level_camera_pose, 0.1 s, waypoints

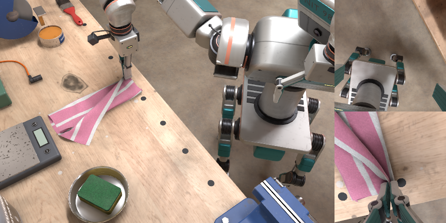R -129 727 739, 0 100 0, -52 0 86, 2. L 366 601 502, 1 100 8, -98 0 20, 144. Camera 765, 1 78 62, 100 -1 0
R468682435500600500448500586002 L592650376501600508402500520144

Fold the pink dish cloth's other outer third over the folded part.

R468683435500600500449500586000 L592650375501600507402500520144
